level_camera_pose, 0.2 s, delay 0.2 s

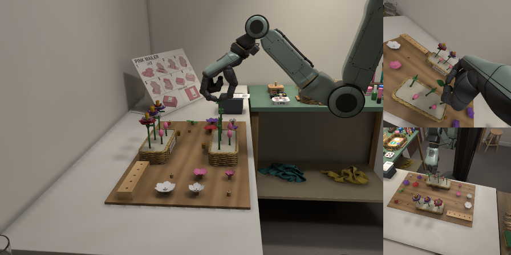R 74 296 1069, 0 100 0, -99 0 13, 0, tips 22 43 129, 25 67 131, 8 53 80, -13 50 71. Base. Camera 1261, -1 34 94, 100 4 0
R519574517500600500401500513000t500500500i500500500m500500500r500500500 B500500500

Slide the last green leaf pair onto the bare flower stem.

R519574516500600500401500513000t500503499i501496498
